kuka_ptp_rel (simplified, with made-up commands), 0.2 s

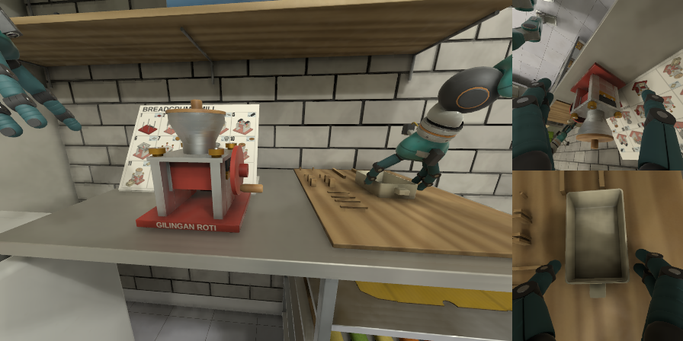R joints 79 101 -89 106 -110 47 -27, 480 -529 50, 48 -21 -85, -44 -90 -2, 108, tips 0 -63 145, 12 62 147, -12 62 147. L joints 98 63 -71 82 -63 78 50, 542 161 198, 8 -42 -90, 98 18 0, 126, tips 0 75 146, 12 -74 146, -12 -74 147. Torso joints 483. Base. Head -20 14. Camera 196 -32 189, 91 -33 -24, -34 -94 0

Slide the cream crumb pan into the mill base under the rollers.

R: PTP_REL {A1 -0.05, A2 0.14, A3 0.06, A4 0.09, A5 -0.05, A6 -0.08, A7 0.02}
R: GRIP(107.9)
L: PTP_REL {A1 0.11, A2 0.03, A3 0.05, A4 -0.02, A5 -0.01, A6 0.06, A7 0.01}
